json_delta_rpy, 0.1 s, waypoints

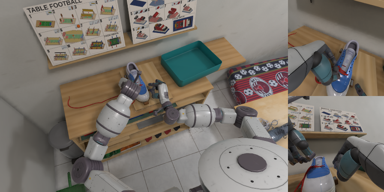R 808 -28 879, 87 29 -41, 50 -50 71, 0, tips 29 54 100, 26 59 154, 9 55 93. L 840 76 890, 24 -56 -79, -76 -61 20, 1, tips 25 -43 133, 27 -74 136, 8 -54 93. Base. Camera 176 271 1826, 51 -20 -84, -37 -93 0

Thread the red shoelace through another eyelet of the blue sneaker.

{"right": {"position": {"x": 0.4, "y": 0.2, "z": 0.6}, "rotation": {"roll": 0.0, "pitch": -0.2, "yaw": 0.2}, "thumb": {"thumb_x": 0.6, "thumb_y": 1.0, "thumb_z": 0.6}, "index": {"index_x": -0.1, "index_y": -0.2, "index_z": 0.3}, "middle": {"middle_x": 0.1, "middle_y": -0.1, "middle_z": 0.5}}, "left": {"position": {"x": 2.1, "y": -0.6, "z": 2.8}, "rotation": {"roll": 8.0, "pitch": -1.8, "yaw": -8.6}, "thumb": {"thumb_x": -0.1, "thumb_y": 0.3, "thumb_z": 0.0}, "index": {"index_x": -0.1, "index_y": 0.0, "index_z": 0.2}, "middle": {"middle_x": 0.9, "middle_y": -0.1, "middle_z": 0.4}}, "base": {"forward": -0.1, "left": 0.0, "turn_left": 0.0}}
